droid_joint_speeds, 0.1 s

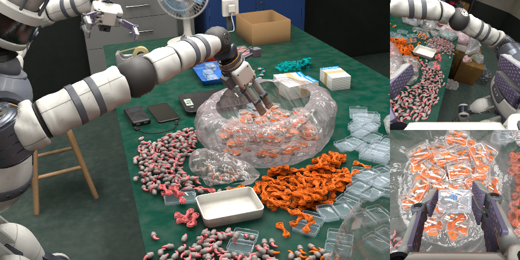R joints 128 -1 67 33 103 63 28, 690 -61 880, 51 6 -86, 11 -99 0, 53. L joints 155 69 68 106 -5 -65 129, 355 129 1082, -9 -96 -27, -96 1 28, 120. Torso joints 372. Camera 105 -1182 1410, 30 85 -43, 93 -36 -7

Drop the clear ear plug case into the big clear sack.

[-0.07, 0.02, -0.04, 0.10, -0.06, -0.10, 0.11, 0.59, 0.00, 0.00, 0.00, 0.00, 0.00, 0.00, 0.00, 0.00, 0.000]
